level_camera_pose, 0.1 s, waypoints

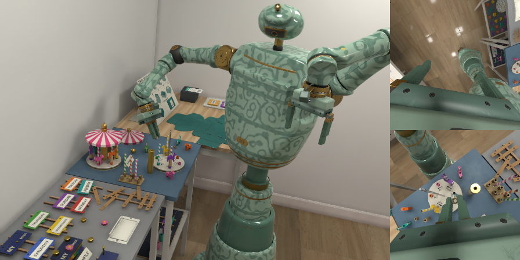R -99 786 1589, 42 86 -31, -59 0 -81, 14. L 377 446 1021, 0 100 0, -65 0 76, 110. Base. Camera 948, 4 42 91, 99 -11 0
R475696647542586469441500419014 L594611505500600500435500576110 B500500500

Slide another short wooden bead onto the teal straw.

R478697645542586469442499419010 L594612505500600500435500576110
